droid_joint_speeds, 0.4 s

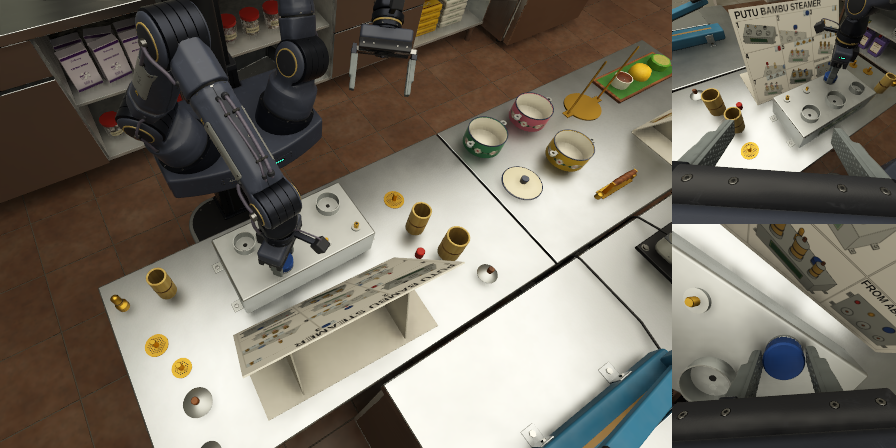R joints -45 46 -41 88 10 59 148, 500 -88 108, 0 0 -100, 63 -78 0, 48. L joints 16 -32 -9 126 32 56 100, 323 252 302, 65 -49 -58, -59 -80 1, 110. Torso joints 509. Base. Camera 861 -230 918, -41 31 -86, 52 85 6

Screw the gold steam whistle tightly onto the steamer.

[0.00, 0.00, 0.00, -0.01, 0.00, 0.00, 0.00, 0.48, 0.00, 0.00, 0.00, 0.00, 0.00, 0.00, 0.00, 0.00, -0.001, 0.000, 0.000, 0.000]
